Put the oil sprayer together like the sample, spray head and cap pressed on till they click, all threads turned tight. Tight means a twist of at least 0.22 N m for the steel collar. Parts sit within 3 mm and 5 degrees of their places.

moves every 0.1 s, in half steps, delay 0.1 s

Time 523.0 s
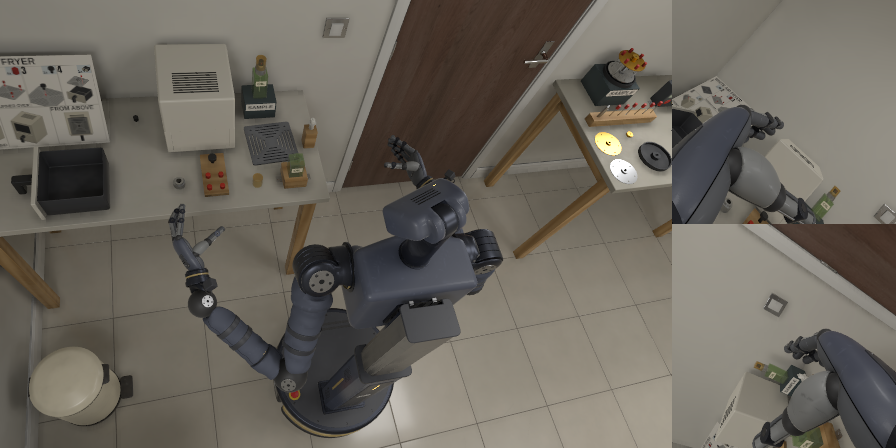C561 R596793473404490526525511596096t515488623i521606624m504606625r487607622l472604602e676850392 L461794400532495594590534471096t515512623i521394624m504394625r487393622l472396602e529839310

hold
B501500495
B502500482
B504500464
R502500502 L502500504 B506500448
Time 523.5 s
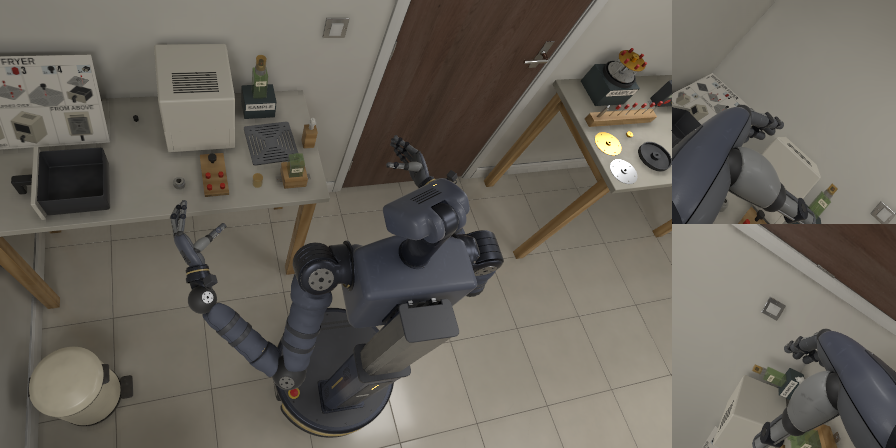C561 R600793473405490529528510595096t515488623i521606624m504606625r487607622l472604602e677850391 L462794404535495593589534468096t515512623i521394624m504394625r487393622l472396602e528839312

R504500502 B508500438
L502500504 B508500433
B508500434
B508500440
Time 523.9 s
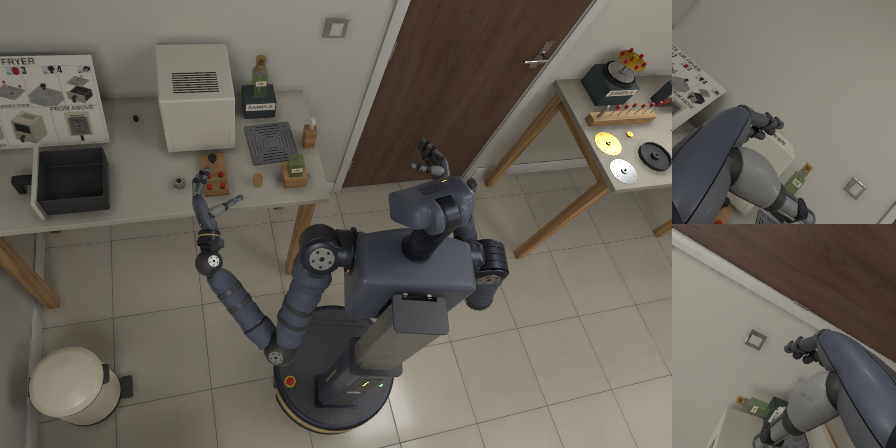C561 R622793473412490546545511588096t515488623i521606624m504606625r487607622l472604602e682850379 L474794432552495585581534452096t515512623i521394624m504394625r487393622l472396602e522839327

R500500498 B506500451
B504500466
B502500485
R496498498 L498498494
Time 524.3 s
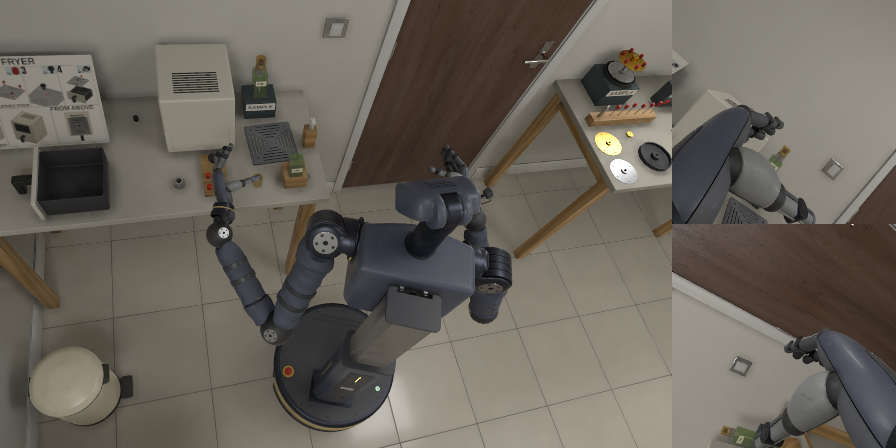C561 R637793471418490557556511582096t515488623i521606624m504606625r487607622l472604602e685850368 L485794449562495578574534442096t515512623i521394624m504394625r487393622l472396602e518839341

L496500496
hold
hold
hold
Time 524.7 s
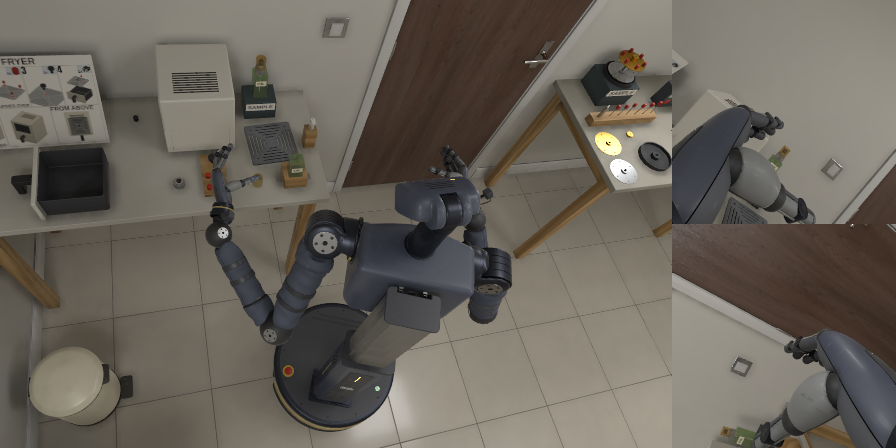C561 R637793471419490557556510582096t515488623i521606624m504606625r487607622l472604602e684850368 L485794449563495578574534442096t515512623i521394624m504394625r487393622l472396602e518839341

hold
R500500500
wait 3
Li499500500m500504500
Li498500500m500524497r500516501l500505502
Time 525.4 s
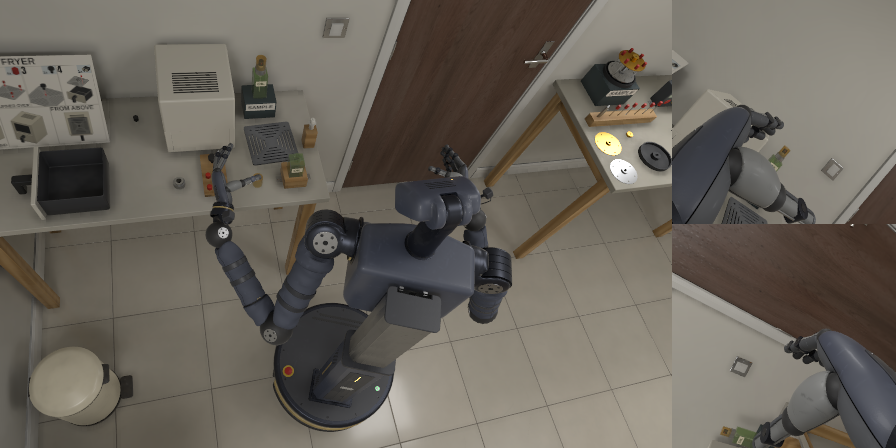C561 R637793471419490557556511582096t515488623i521606624m504606625r487607622l472604602e684850368 L485794449563495578574534442096t515512623i521394624m504394625r487393622l472396602e518839341

Li496500500m501550480r500543492l502529507
Li495500500m502554456r502561465l506557491
Lm502532458r503546448l507557463
Lm501511475l504531455
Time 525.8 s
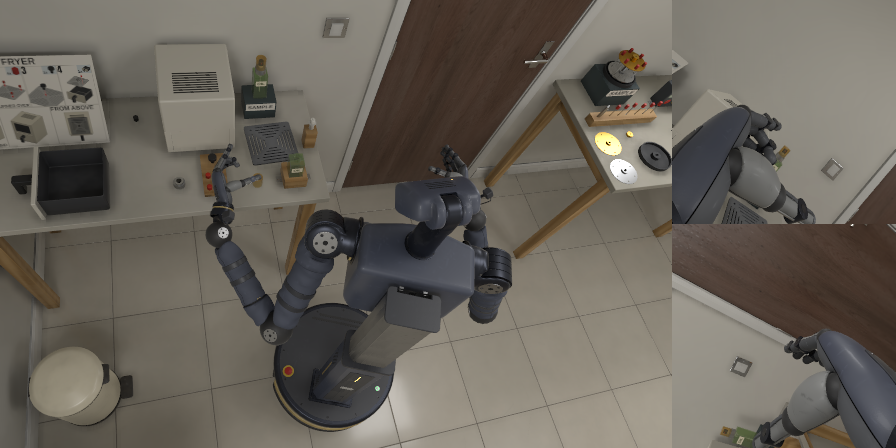C561 R637793471419490557556511582096t515488623i521606624m504606625r487607622l472604602e684850368 L485794449563495578574534442074t515512623i516395624m505452592r489451599l476444602e518839341

Ll500506469
Lm500501495l500500490
Lr500499496l501499496
L500500500509500509500
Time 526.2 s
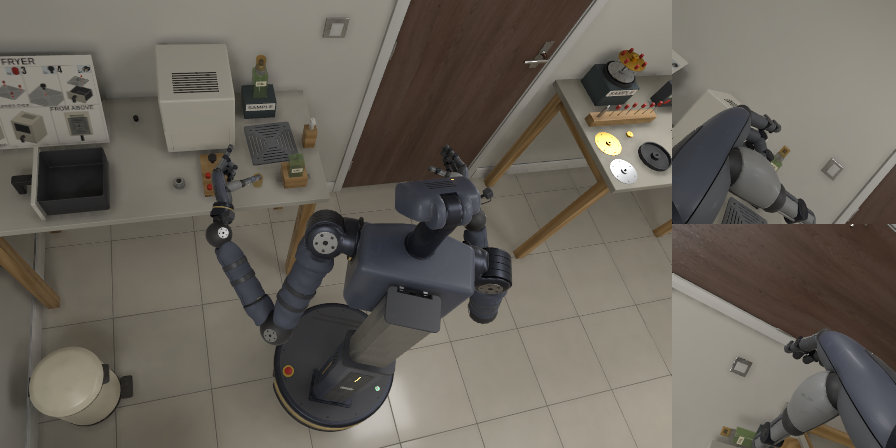C561 R637793471419490557556511582096t515488623i521606624m504606625r487607622l472604602e684850368 L485794449563495578574534442071t515512623i515396624m506456577r490461570l478461562e518839341

L500500500517498523500r500500498l500500498
L500500500526498532500r500500499l500500499
L500500500533498540500
L500500502537498544500
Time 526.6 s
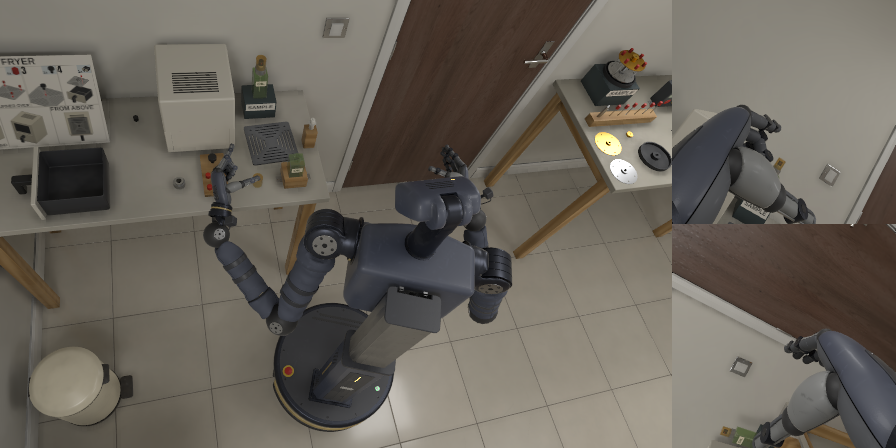C561 R637793471419490557556511582096t515488623i521606624m504606625r487607622l472604602e684850368 L485794449563495578567555450071t515512623i515396624m506456575r490460566l479461560e522845350

L500500502537496544500
L498500500537496546500
L500500500535498546500t500498501i500502501
L507504512522500539500t500490501i500511501
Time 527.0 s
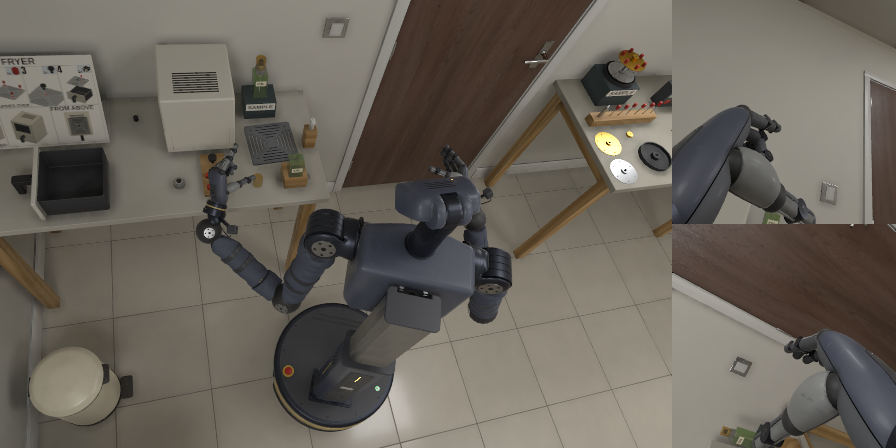C561 R637793471419490557556511582096t515488623i521606624m504606625r487607622l472604602e684850368 L485794449562495578544585471071t515512623i515396624m506456575r490460566l479461560e525853369

L518508525506504528500t500488501i500512501
L529512540496508526500t500487501i500511500e470494508
L535516550492508531500i500510500
L540520556490508535500i500511500
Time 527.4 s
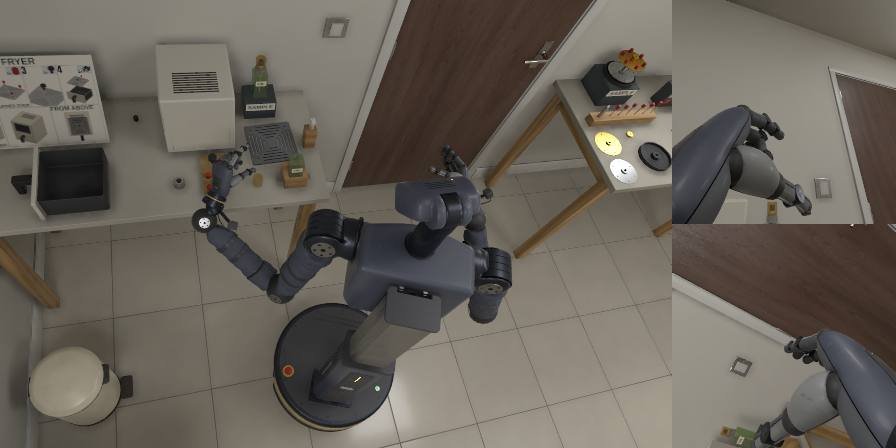C561 R637793471419490557556511582096t515488623i521606624m504606625r487607622l472604602e684850368 L489796455566506575522594474049t515498627i515411626m506456575r490460566l479461560e521853376

L540520558490508537500t500497498i500511500
L540520560492508537500t500492499i500511499
L542520559492508537500t500490500i500505500
L544520557490510537500t500489500i500505500
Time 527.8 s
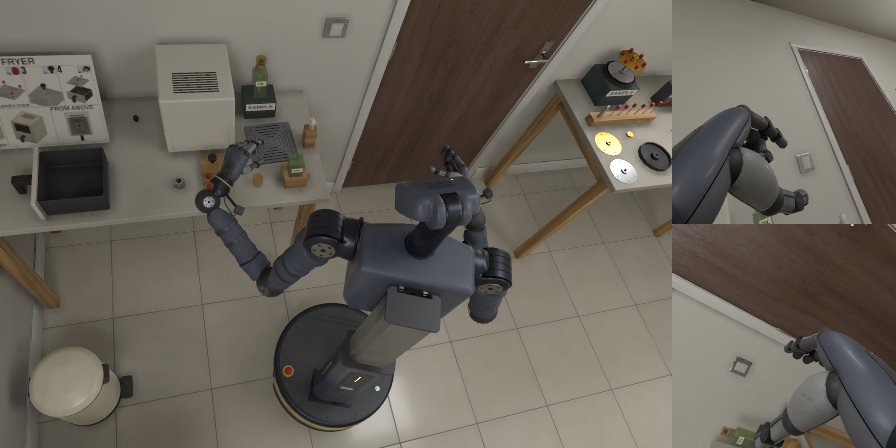C561 R637793471419490557556511582096t515488623i521606624m504606625r487607622l472604602e684850368 L498802468565528570494594467035t515491624i515425625m506456574r490460566l479461560e513851381

L542518558490510537500t500489500i500504500
L542518558490508537500t500499500
L542520559490508535500t501482496i502521494m500500498r500500498l500500499
L544520559492508535500t500496500i500501500m500499500r499500500l501500500
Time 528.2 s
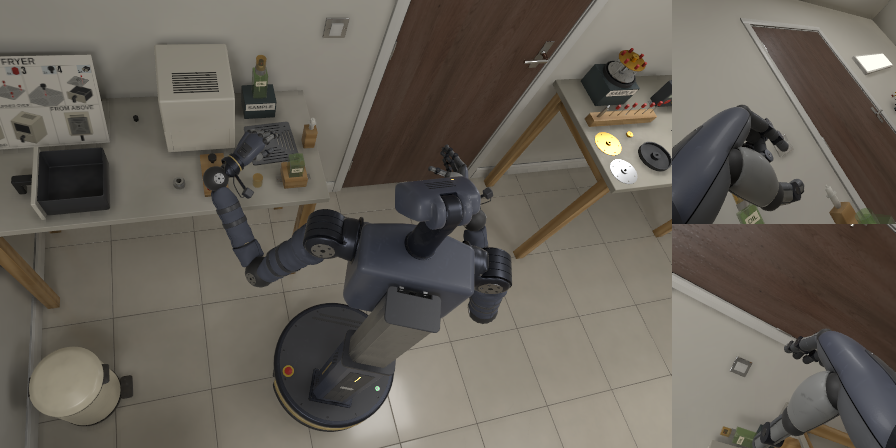C561 R637793471419490557556511582096t515488623i521606624m504606625r487607622l472604602e684850368 L507807480559551562467586462023t515482624i516430625m506457574r490460566l479461559e504847387

L544520557492508537500t501484497i501512497m500500499r500500499l500500499
L544520557492508537500t499505501i498490502m500500501r500500501l500500501
L544520559492508537500
L544520559492508537500i499490502
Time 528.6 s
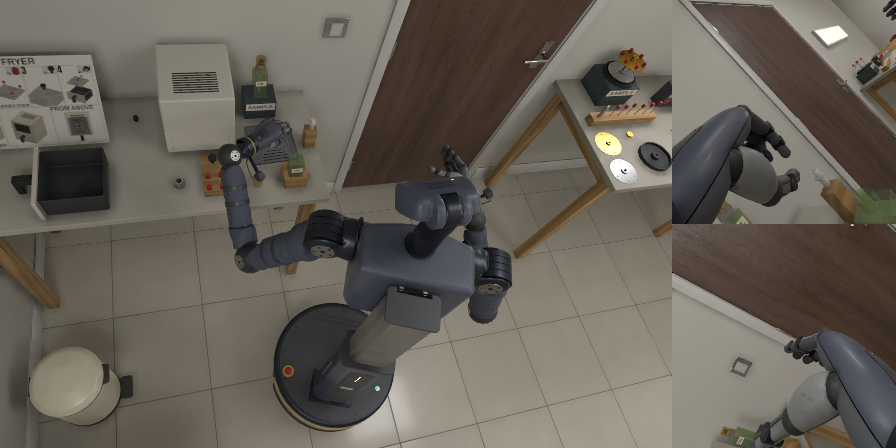C561 R637793471419490557556511582096t515488623i521606624m504606625r487607622l472604602e684850368 L516812493547569555443571460011t515472623i515436624m506456574r490460566l479461559e495841395

L546520559490508535500t500503501
L548520559490508535500
L546520559492508537500
L546520559492508537500
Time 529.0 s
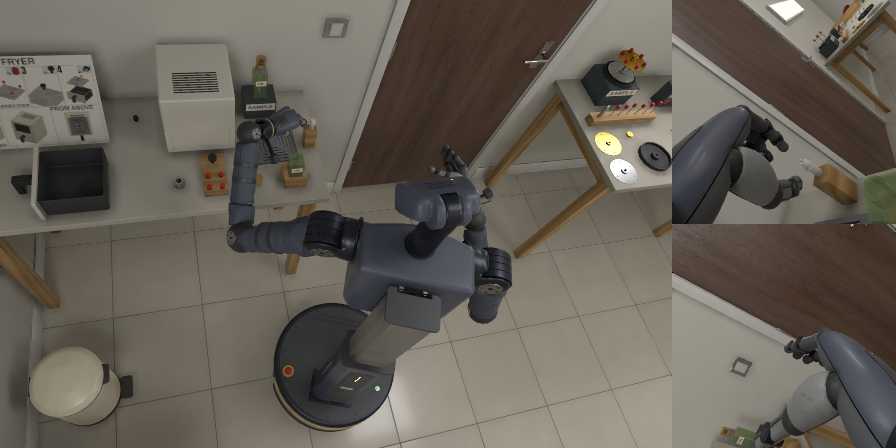C561 R637793471419490557556511582096t515488623i521606624m504606625r487607622l472604602e684850368 L525818506530583547423550460019t515477624i515429625m506456574r490460566l479461560e488832408

L546520559492508535500
L548520559492510535500
L548522559492510535500
L546520557492508535500
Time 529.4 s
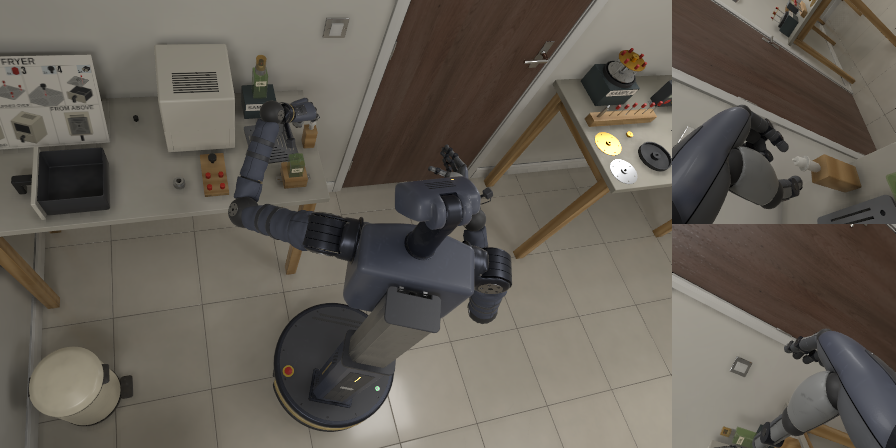C561 R637793471419490557557511582096t515488623i521606624m504606625r487607622l472604602e684850368 L533822516512591541411528463019t515477625i515429625m506456574r490460566l479461560e488823424

L543518553494508532500
L537514542496506526500
L526512528495504518500
L513506513
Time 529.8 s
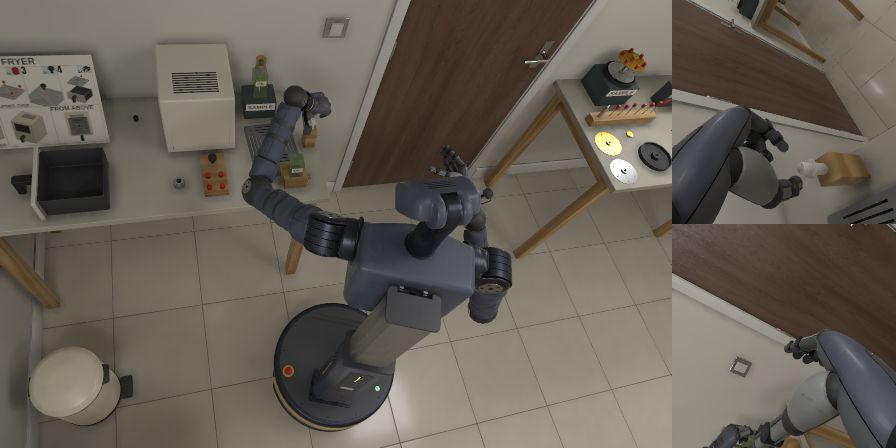C561 R637793471419490557556511582096t515488623i521606624m504606625r487607622l472604602e684850368 L542827528490593535405502468019t515477625i515429625m506456574r490460566l479461560e496817440

L504500504500502502500
L500498500
hold
L500502500t500496500i500502500
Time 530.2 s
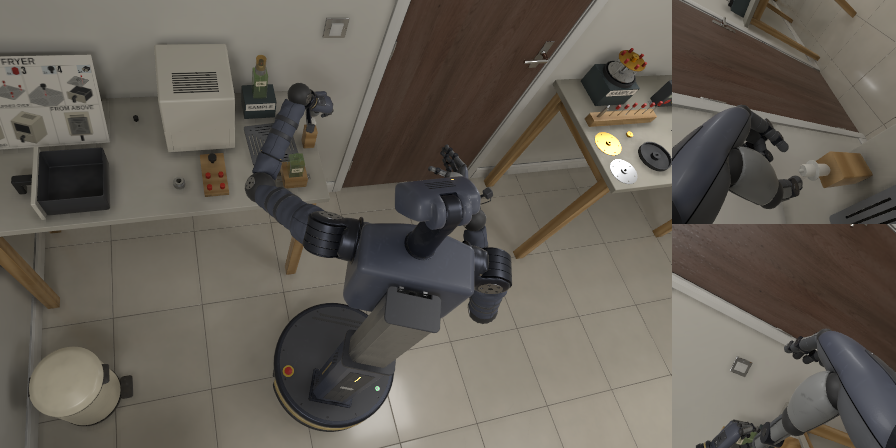C561 R637793471419490557556511582096t515488623i521606624m504606625r487607622l472604602e684850368 L542828529488593535405500469019t515477625i515429625m506456574r490460566l479461560e499816442

L498512504t500495499i500503499
L495526510500498500500t500497500i500501500
L493534512t500496499i500503499l500500499
L493538512t501491498i501508498m500500498r500500497l500500498
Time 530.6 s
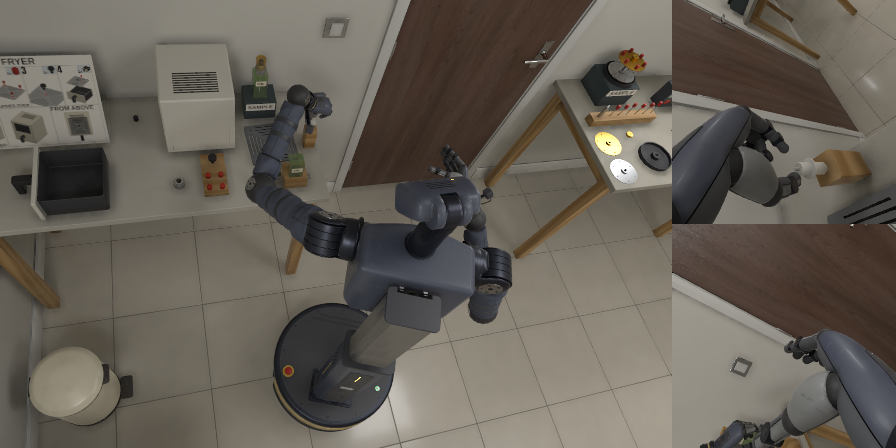C561 R637793471419490557556511582096t515488623i521606624m504606625r487607622l472604602e684850368 L542831531488593535405500468014t515473624i515431625m506456574r490460566l479461560e499816442

L495536512t500501500i500499500m500500501r500500499l501500500
L495530510t500497500i500503500m500500499l501500500
L496518506t499504501i499496501m500500501r500500502l500500501
Lt500496499i500503499m500500499r500499500l500500499
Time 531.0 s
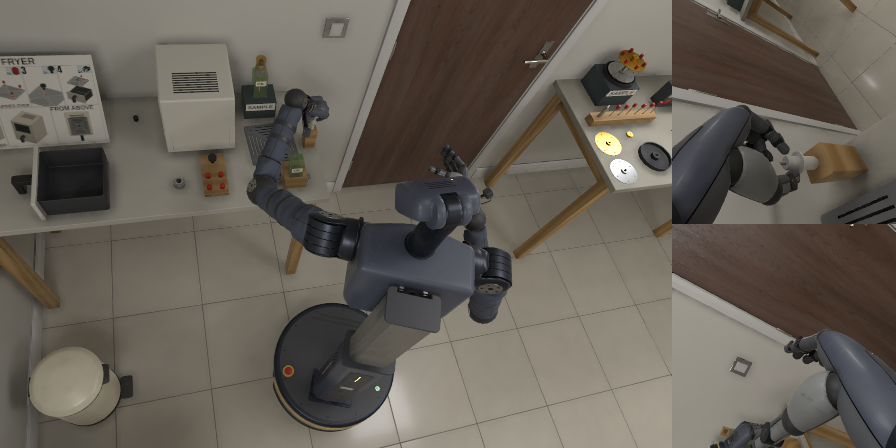C561 R637793471419490557556511582096t515488623i521606624m504606625r487607622l472604602e684850368 L540838533488593535405500468009t515469624i516434624m506456573r490460565l479461559e500818441

L500500500t500504501i500498501m500500501r500500501l500500501
Lt500500501
Lt500498501i500507501l500500501
Lt500495500i500509500
Lt500495500i500506500
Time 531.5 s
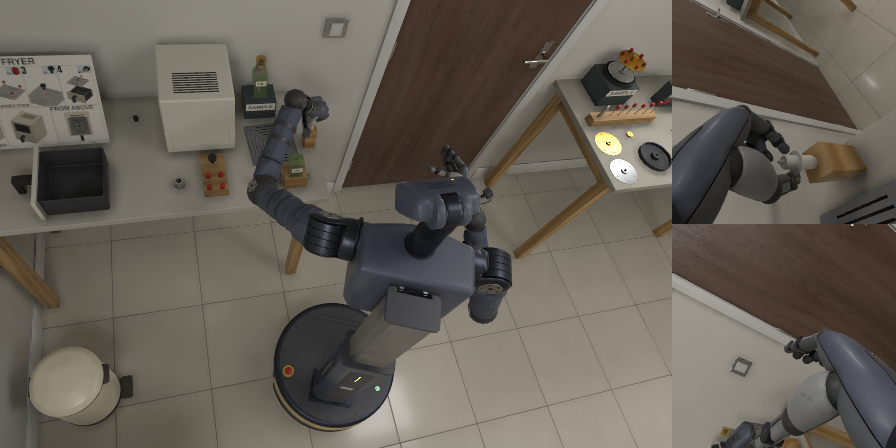C561 R637793471419490557556511582096t515488623i521606624m504606625r487607622l472604602e684850368 L540839533488593535405500468009t515470625i516434626m506457574r490460566l479461560e500818441

Lt500497499i500503499r500500499
Lt501491497i501508497m500500498r500500498l500500498
Lt501486495i502514495m500500497r500500497l501500497
Lt501485495i502515495m500500497r500500497
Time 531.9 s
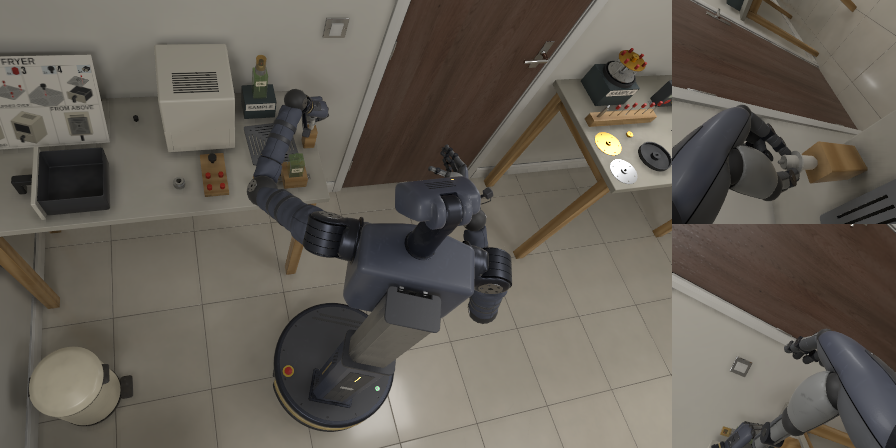C561 R637793471419490557556511582096t515488623i521606624m504606625r487607622l472604602e684850368 L540839533488593535405500468005t515468625i515439626m506457574r490460566l478461560e500818441

Lt501485495m500500497r500500497l501499497
Li503515495m500500497r500500497
Lm500500497r500500497l500500498
Lm500500497r500500497l500500498
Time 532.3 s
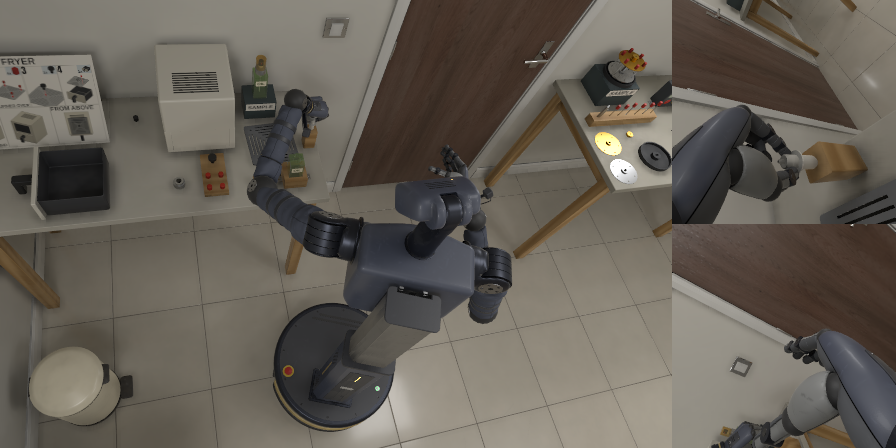C561 R637793471419490557556511582096t515488623i521606624m504606625r487607622l472604602e684850368 L540839533488593535405500468003t515466624i516440625m506456569r490460561l479460555e500818441

hold
L500498500m500500497r500499497l500499498
L500482500
L500458500m500500497l500499498
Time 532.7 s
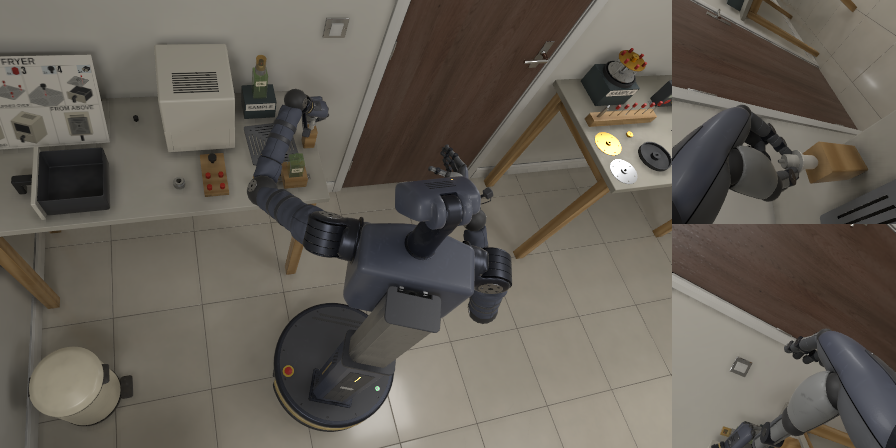C561 R637793471419490557556511582096t515488623i521606624m504606625r487607622l472604602e684850368 L540838534488593535405500468003t515466624i517440625m507456566r490460558l479459553e500818441

L500430500r499499499
L500412500
L500402498m500499499r500499499l500499499
L500400494
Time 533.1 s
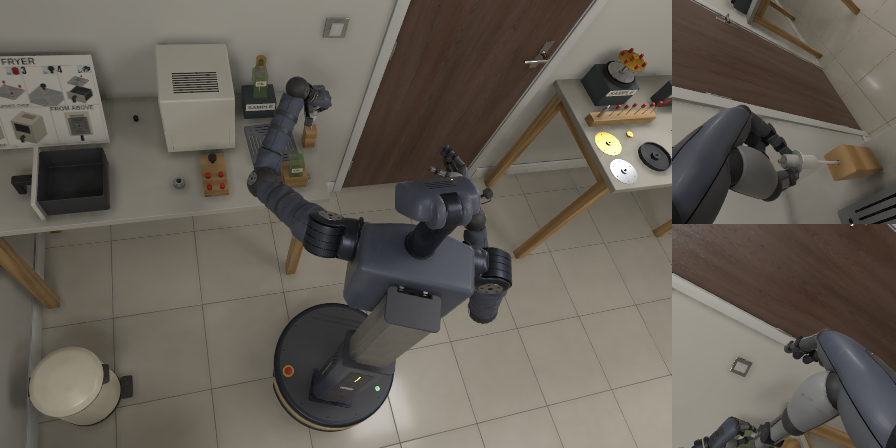C561 R637793471419490557556511582096t515488623i521606624m504606625r487607622l472604602e684850368 L540825534488593535405500468003t515466624i517440625m507456564r490459557l478459551e500813445

L492410474
L485426451t502486495r499498500
L475454425500500498500
L470482410
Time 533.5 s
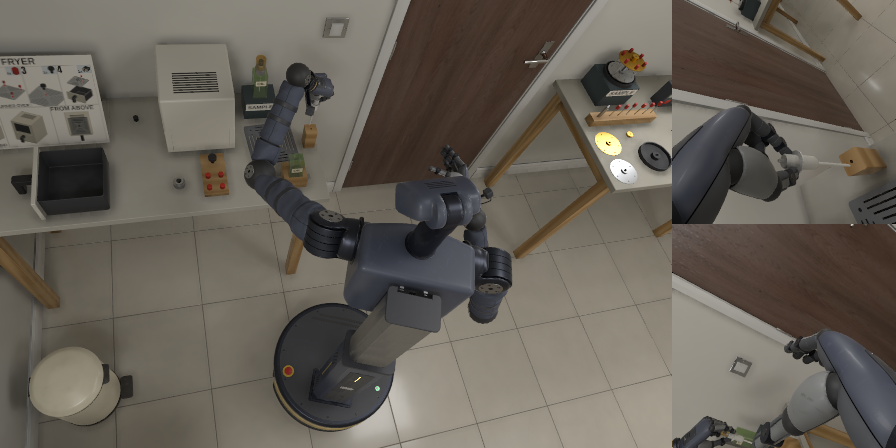C561 R637793471419490557556511582096t515488623i521606624m504606625r487607622l472604602e684850368 L538805526488593535405500468003t515466624i517440625m507455563r490457556l478458551e497806447

L468498404
L470502404
L472502408e450514431
L475502413498500498500e458510435
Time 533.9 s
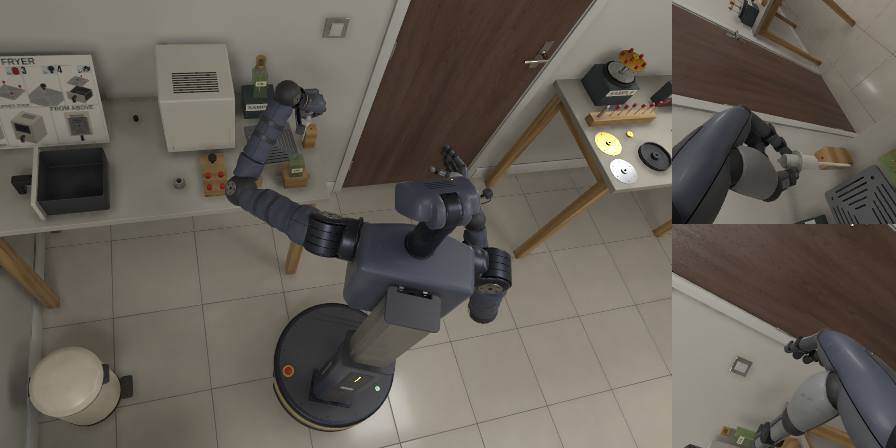C561 R637793471419490557556511582096t515488623i521606624m504606625r487607622l472604602e685850368 L532804508489593535405501468003t516466624i517440625m507455563r489457556l478458551e485808434

L480502431
L485502453
L492502474
hold
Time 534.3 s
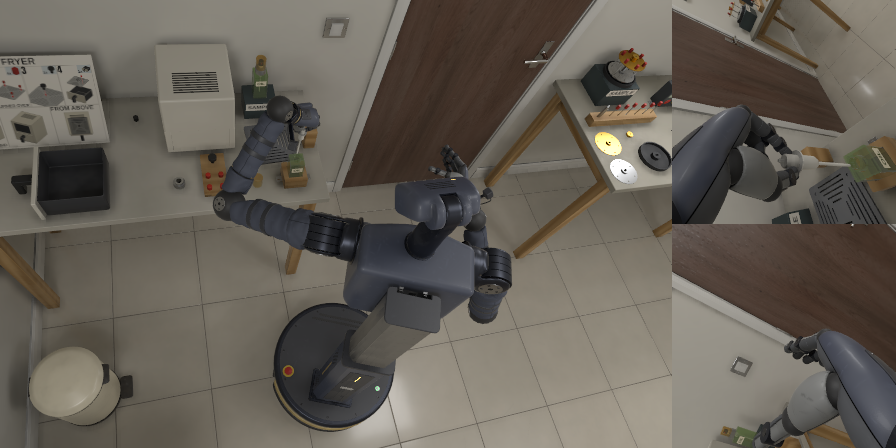C561 R637793471419490557556510582096t515488623i521606624m504606625r487607622l472604602e685850368 L528804493490593535405502468003t516466624i517440625m507455563r489457556l478458551e478810422

L500500500498500500500
hold
L500500500
L500508500500500496500
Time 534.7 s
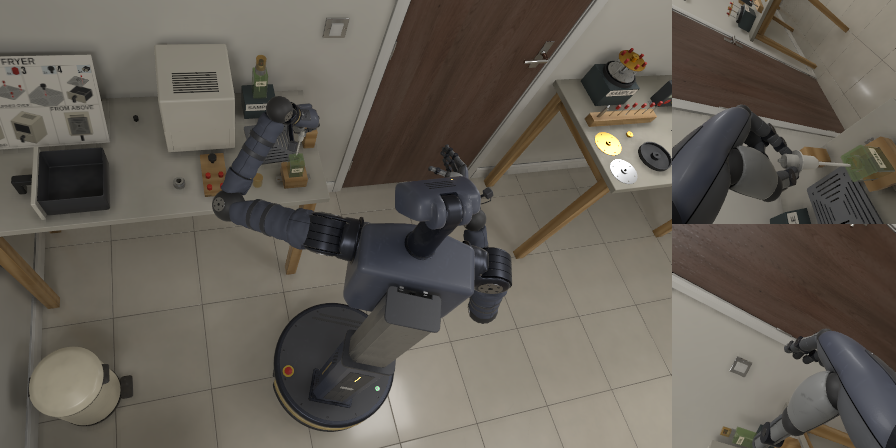C561 R637793471419490557556511582096t515488623i521606624m504606625r487607622l472604602e684850368 L528804492490593534405501468003t516466624i517440625m507455563r489457556l478458551e477810422

L498520500502500494500
L498540500504500494500
L500560500
L500570498500500500500
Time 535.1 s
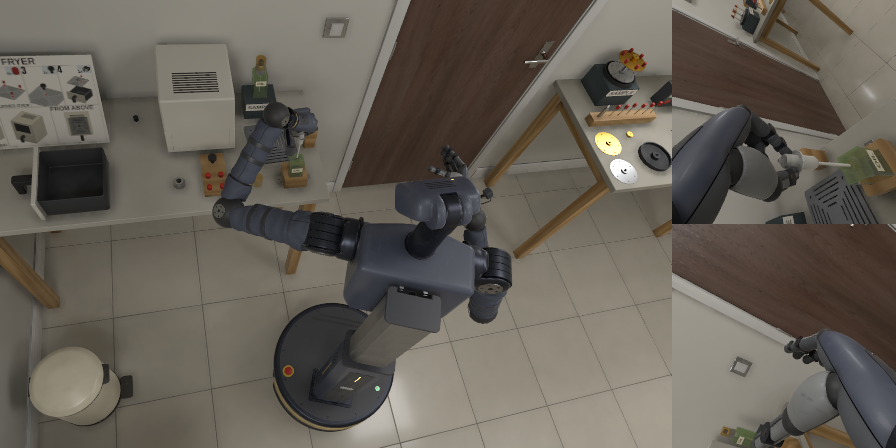C561 R637793471419490557556511582096t515488623i521606624m504606625r487607622l472604602e684850368 L527810492493593536405505468003t516466624i517440625m507455563r489457556l478458551e478814418

L500570498
L500558500
L500546500
L500536500
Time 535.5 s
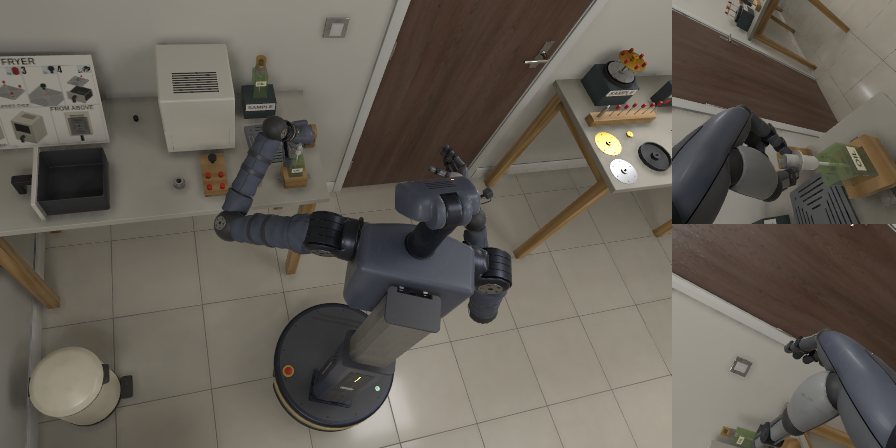C561 R637793471419490557556511582096t515488623i521606624m504606625r487607622l472604602e684850368 L527824492493593535405505468003t516466624i517440625m507455563r489457556l478458551e479821411

L502532500
L500530500e511518487
L500530500
L500528500t503486496
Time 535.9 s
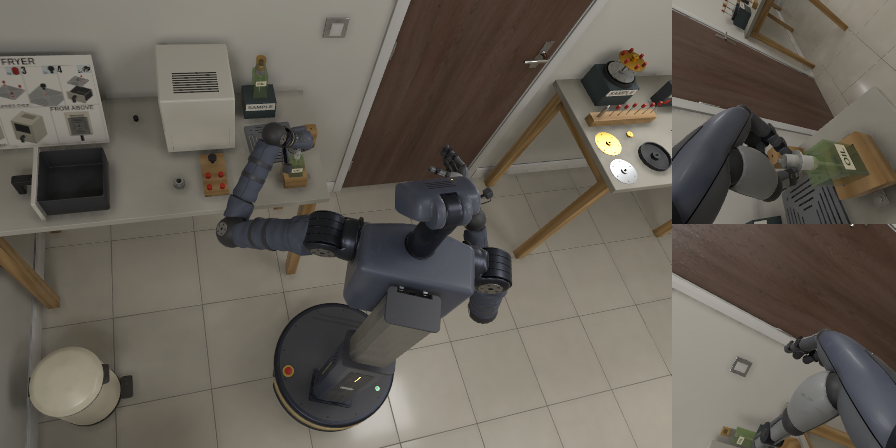C561 R637793471419490557556511582096t515488623i521606624m504606625r487607622l472604602e684850368 L527831492493593536405505468003t516466624i517440625m507455563r489457556l478458551e481824408

L500524498
L500514498
L500506500
hold
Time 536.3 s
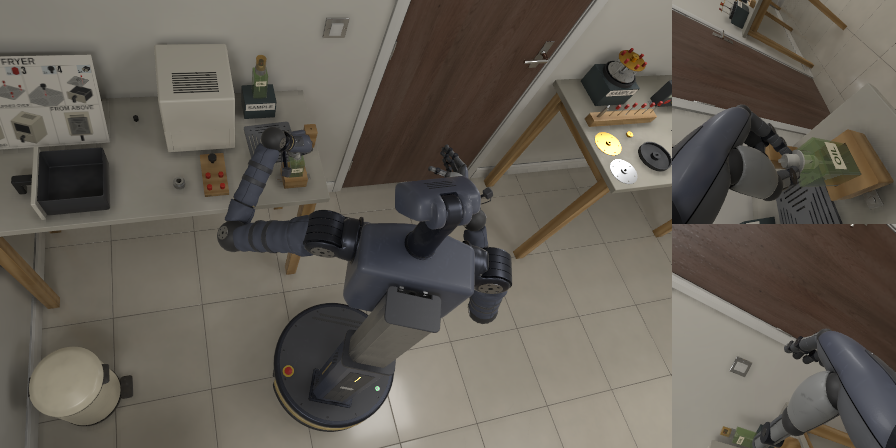C561 R637793471419490557556511582096t515488623i521606624m504606625r487607622l472604602e684850368 L527835492493593536405505468003t517466624i517440625m507455563r489457556l478458551e482827405

hold
Lt501488496i501513495
Lt500495498i500506498
Lt500501500i500499500
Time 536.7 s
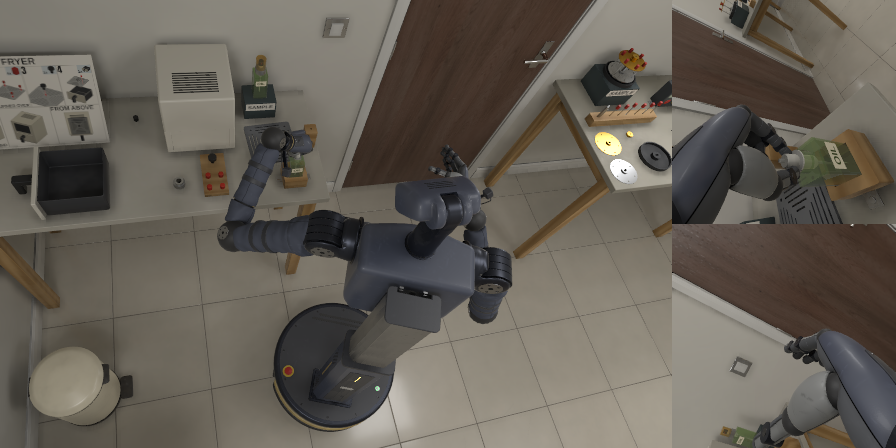C561 R637793471419490557556511582096t515488623i521606624m504606625r487607622l472604602e684850368 L527835492493593536405505468003t517466624i516440625m507455563r489457556l478458551e482827405

Lt500502500i501498500
Lt500503500i500497500
Lt500504500i500497500
Li500497500
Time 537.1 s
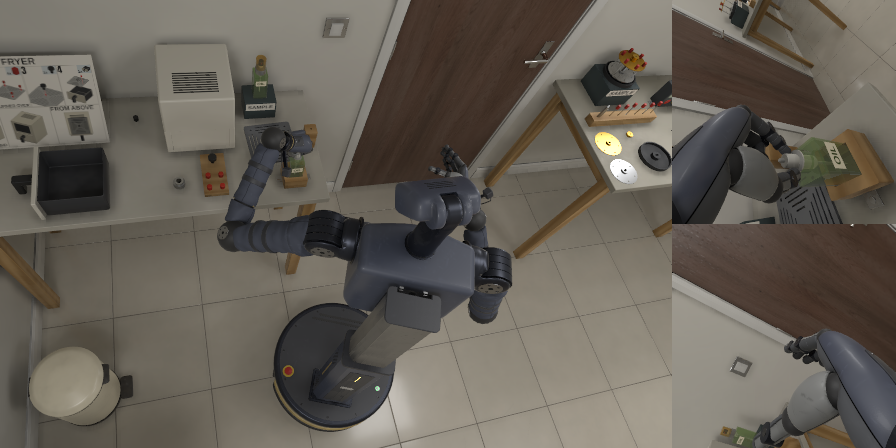C561 R637793471419490557556511582096t515488623i521606624m504606625r487607622l472604602e684850368 L527835492493593535405505468007t517468624i516437625m507455563r489457556l478458551e482827405

Li500498500m500501504r500501502l500501501
L502498500t499501500i499499500m500500506r500502506l501503503
L502484498t499501500m500500506r500501504l501502506
L502466494m500499504r501502504l501501504
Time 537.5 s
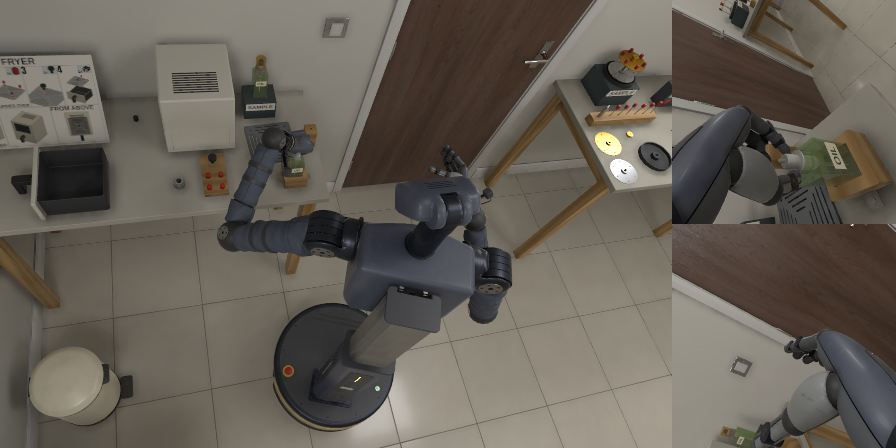C561 R637793471419490557556511582096t515488623i521606624m504606625r487607622l472604602e684850368 L528835492493593535405505468012t516472624i516434626m507456568r490458560l478460553e482827405

L501450490m500500502r501502503
L501442490m500500502r500502503l500500502
L501448492t499501500m499500502r500500502
L502462496r500500502l500500502
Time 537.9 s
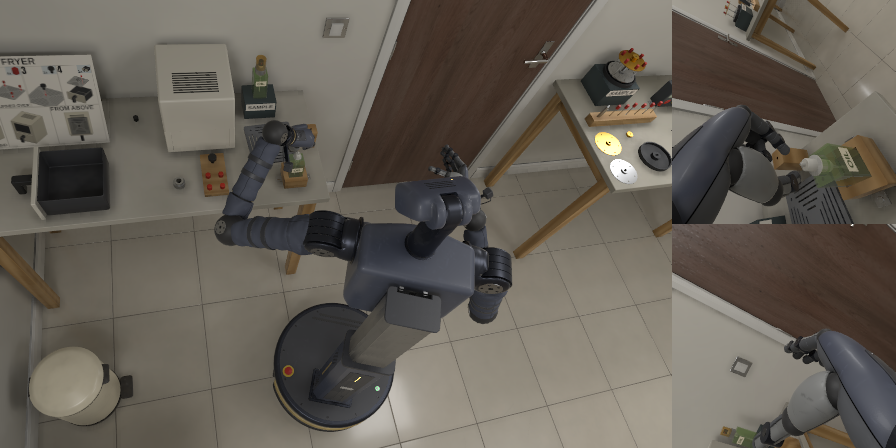C561 R637793471419490557556511582096t515488623i521606624m504606625r487607622l472604602e684850368 L528826491493593536405505468012t516472624i515434626m507456571r490460564l479460557e480823408

L500478498m500500502l500500502
L500492500r500500501
hold
Lm500501501
hold
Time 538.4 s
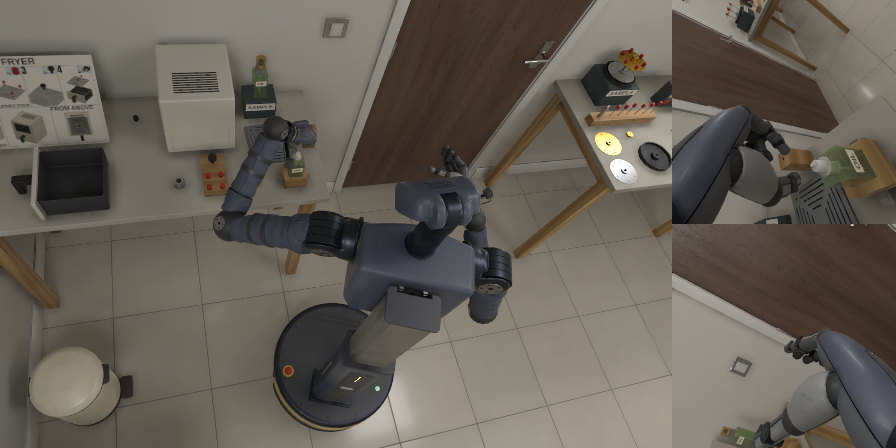C561 R637793471419490557556511582096t515488623i521606624m504606625r487607622l472604602e684850368 L528820490493593536405505468013t515473624i515434626m506456574r490460566l478460559e479820411

Lt500503501i500496501m500501503
Lt500513502i500484502m499499517
Lt500527502i504471501m498479540
Lt500533498i504469498m498450545
Lt500525496i507478496m500442529
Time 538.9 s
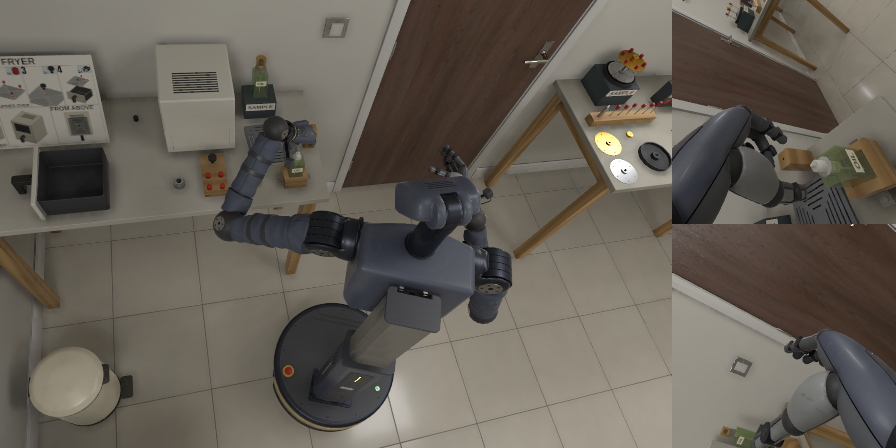C561 R637793471419490557556511582096t515488623i521606624m504606625r487607622l472604602e684850368 L528820490493593536405505468050t515493627i517410628m505447606r490460566l478460559e479820411

Lm502462509
Li504496499m502482501
Lm501493500
hold
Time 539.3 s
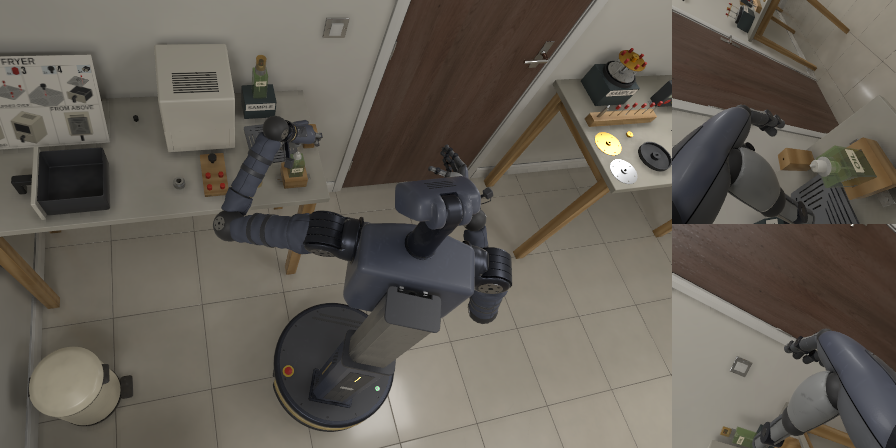C561 R637793471419490557556511582096t515488623i521606624m504606625r487607622l472604602e684850368 L528820490493593535405505468096t515512623i524394624m506396625r490460566l478460559e479820411

hold
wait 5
L476494496498494498500t500486502i500507501m500508500
L449486489498488496500t500482502i500512501m500512500
L425480485496484496500t500484501i500513500m500512500e488498471
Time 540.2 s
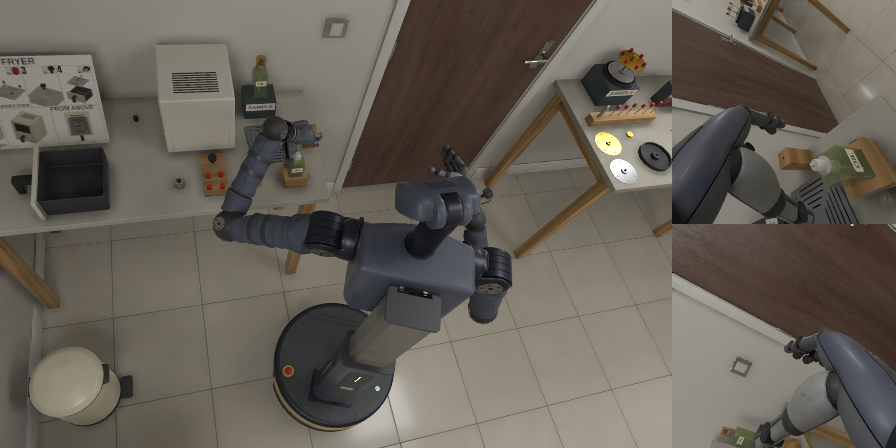C561 R637793471419490557556511582096t515488623i521606624m504606625r487607622l472604602e684850368 L526820490493593535406505466096t515509623i524397625m506396625r490460566l478460559e478820410

L409476482494480496500t500489500i500511500m500512500e488498471
L399474480494478494500t500495500i500512500m500512500
L397474480494476494500t500495500i500505500m500510500
L396474478492476495500i500504500m500505500
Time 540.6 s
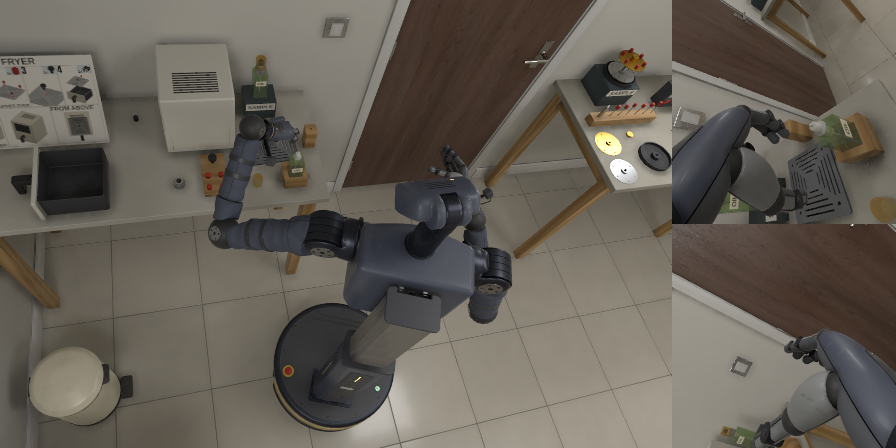C561 R637793471419490557556511582096t515488623i521606624m504606625r487607622l472604602e684850368 L507815486492595531412508453063t515491625i524414626m506413625r490460566l478460559e476819403

L396478478492476495500i500501500m500501500
L397486480492474495500t501493500i500504500m500502500r500500499l501500499
L395496483492472497500t500498500i500501500r500499500l501500500
L395510483492472495500t500493499i500505499m500505499r500499499l501500499
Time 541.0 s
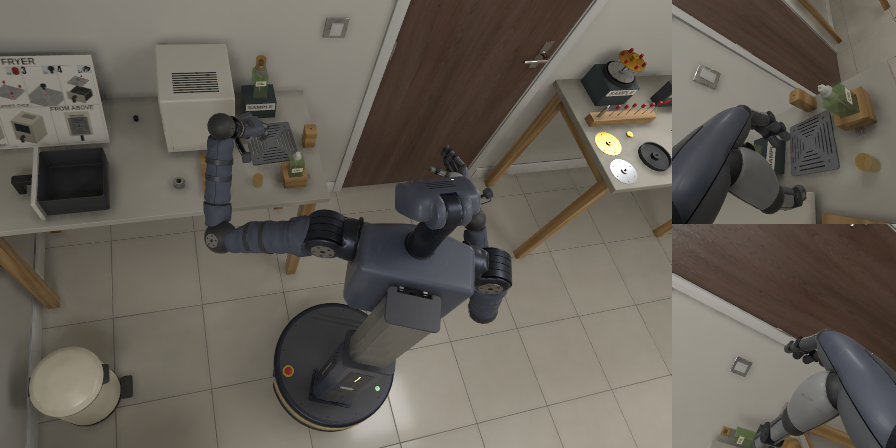C561 R637793471419490557556511582096t515488623i521606624m504606625r487607622l472604602e684850368 L485811481492597524422509438054t515487625i524418625m506418625r490460565l478460559e474818399

L397522482492472495500t500503500i499500500m501500500r500500501l500501501
L401536484490470495500t500504500i500499500m500499500
L405548488490470495500l500500501
L413564491492472495500
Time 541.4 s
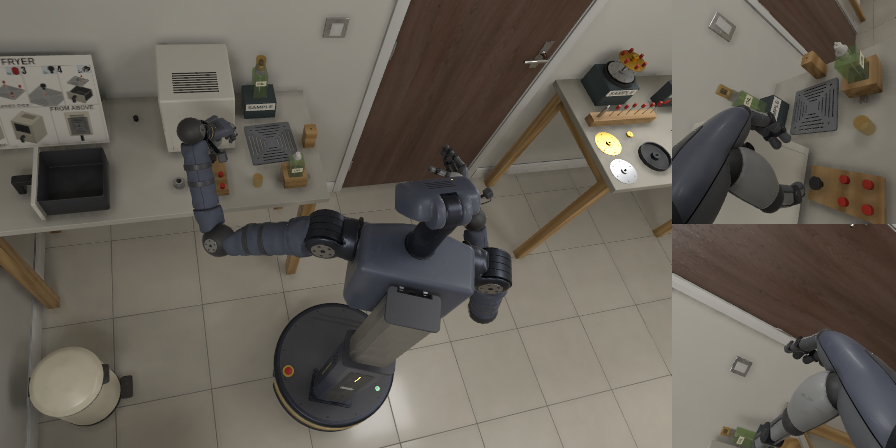C561 R637793471419490557556511582096t515488623i521606624m504606625r487607622l472604602e684850368 L463815477493598516438508422051t515486624i523420625m507420625r490460566l479461560e473817396

L421574493492472495500
L430582494492474495500
L438588496494474496500
L444594498494476496500
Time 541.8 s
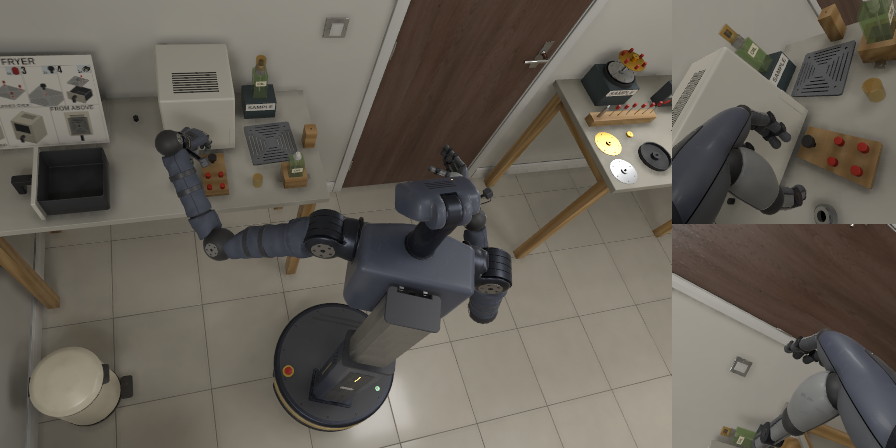C561 R637793471419490557556511582096t515488623i521606624m504606625r487607622l472604602e684850368 L446830475496600508455505411054t515488624i524419625m506419625r490460566l479461560e474819394

L448596499494476496500
L452592499494478496500
L456584499494480496500
L466562500496484498500
